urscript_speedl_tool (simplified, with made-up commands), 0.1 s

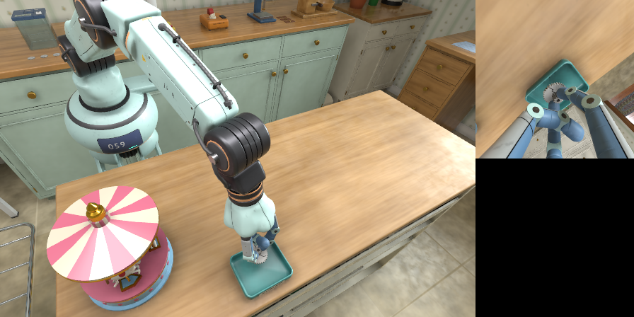R 53 488 227, 18 97 -17, 70 -25 -67, 20, tips 0 28 101, 12 5 148, -12 6 147. Base. Camera 548, 2 71 70, 100 -3 0

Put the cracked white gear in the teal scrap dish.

speedl(in_tool([-0.009, 0.025, 0.021, 0.00, 0.00, 0.00]), a=5)
rq_move(245)
set_thumb([0.000, 0.000, 0.000])
set_index([0.000, 0.000, 0.000])
set_middle([0.000, 0.000, 0.000])
set_base([0.000, 0.000, 0.00])
